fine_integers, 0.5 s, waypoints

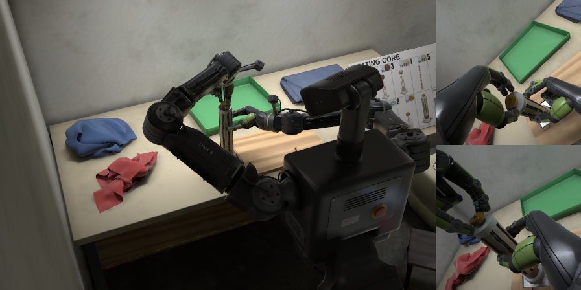R 518 120 173, 24 91 -34, 97 -25 -1, 40, tips 16 24 124, 23 80 129, 7 77 125, -10 43 55, -22 42 50. L 523 127 258, 1 0 -100, -99 14 -1, 33, tips 15 -23 124, 24 -71 125, 6 -71 125, -10 -40 66, -21 -39 59. Base. Camera -787 631 1180, 74 -27 -62, -37 -93 -4
51790,11966,17341,-16758,-12862,-11740,3971,1571,2355,12416,2310,7969,12941,683,7684,12541,-983,4328,5546,-2223,4223,5040,52350,12737,25839,-20594,23657,-60,3322,1515,-2282,12412,2418,-7092,12522,610,-7117,12526,-989,-4002,6586,-2102,-3933,5949,0,0,0

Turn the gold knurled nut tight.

51828,11996,17340,-16849,-12912,-11741,2513,1748,5059,11606,2255,8165,12866,587,5454,11788,-993,4350,5536,-2193,4224,5036,52386,12725,25512,-20550,23696,-32,2415,1515,-2682,12412,2418,-6592,12522,610,-6617,12526,-997,-3999,6574,-2072,-3937,5952,40,75,-3
